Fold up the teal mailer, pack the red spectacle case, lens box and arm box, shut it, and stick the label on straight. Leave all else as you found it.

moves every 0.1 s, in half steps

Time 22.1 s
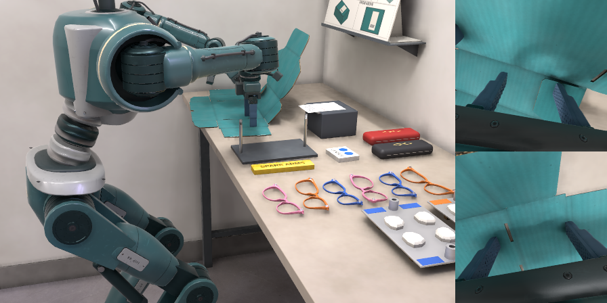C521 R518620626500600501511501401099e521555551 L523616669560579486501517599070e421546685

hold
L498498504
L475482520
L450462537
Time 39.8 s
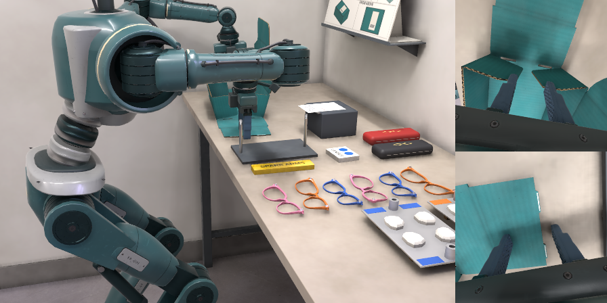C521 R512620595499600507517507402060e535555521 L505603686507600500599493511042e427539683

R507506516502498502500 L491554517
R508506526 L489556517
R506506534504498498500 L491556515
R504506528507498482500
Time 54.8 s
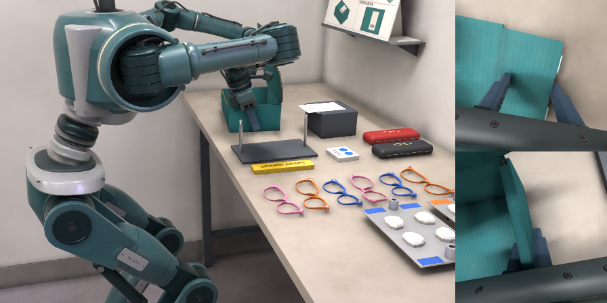C521 R521619603533594504510500401009e531547534 L510620692483598493494506600061e451545676

L501476490507504482500
L503470486507504478500
L504458474505504482500
L505450462503502488500
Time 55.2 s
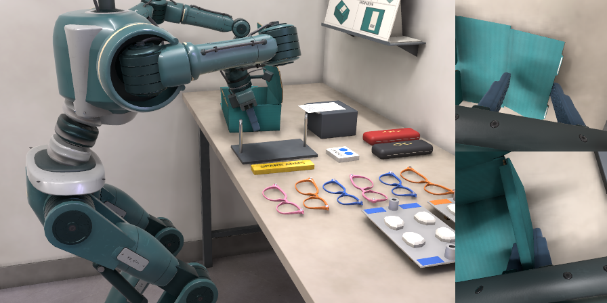C521 R521619603533594504510500401009e531547534 L511612689498600500496500600061e440540680

L507452447502502494500
L506462437e496470494
L507476429
L506486433
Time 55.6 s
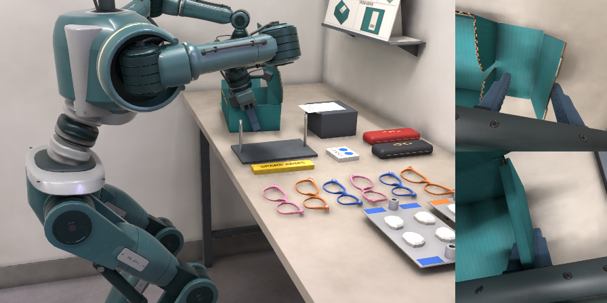C521 R521619603533594504510501401009e531547534 L512604676500600501497499600060e439534679

L503494462
L502498498498500500460
L499492546498494500500
L496488586498488500500
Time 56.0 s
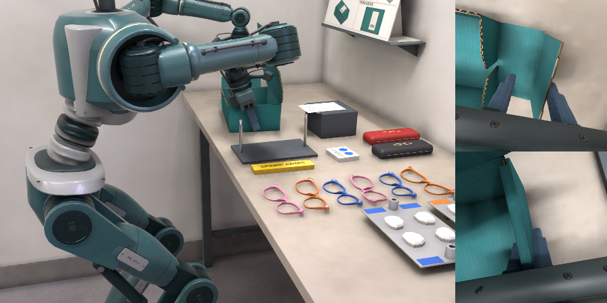C521 R521619603533594504510501401009e531547534 L512602680500600500493500600042e438534679

L493496605498490500500e494508504
L493510605498496500500
L493530599496500496500
L490552587489500493500
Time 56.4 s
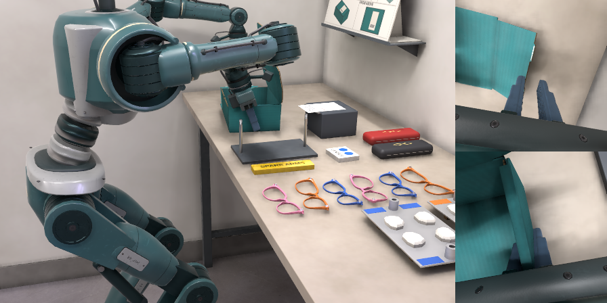C521 R521619603533594504511500401009e531547534 L510606702502600496490504599020e439538680

L488576559485500483500
L488586533484500477500
L491556517491500485500
hold
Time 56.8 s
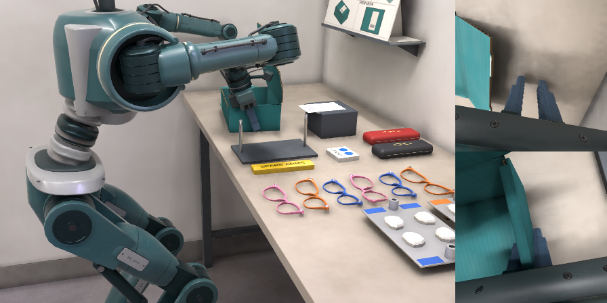C521 R521619603533594504511500401009e531547534 L507619708513598487492514599020e435548683

hold
hold
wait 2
L500500498
hold
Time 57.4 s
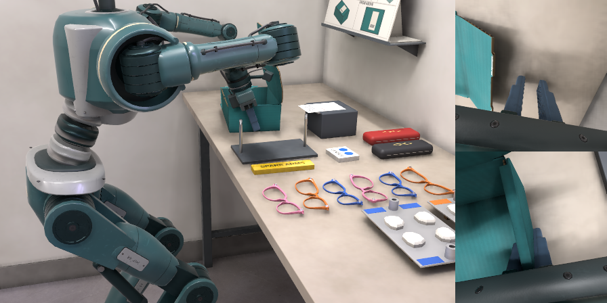C521 R521619603533594504511500401009e531547534 L507619708513598488492514599020e434548683

hold
L502502494498500500500
L506500464494500498500e494492502
L508500433488502499503e490490503
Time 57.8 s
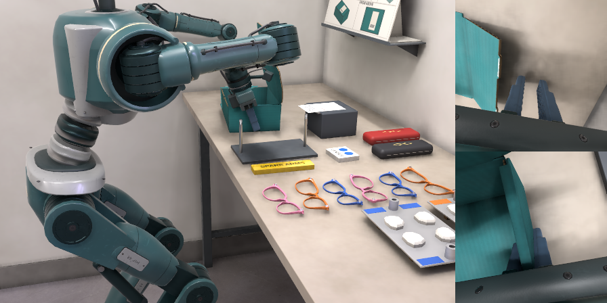C521 R521619603533594504511500401009e531547534 L508619704514598486492516598020e433548683

L509498419488502499500e488490503
L506496415490502501525
L505486420490504503500
L498480436490506505534
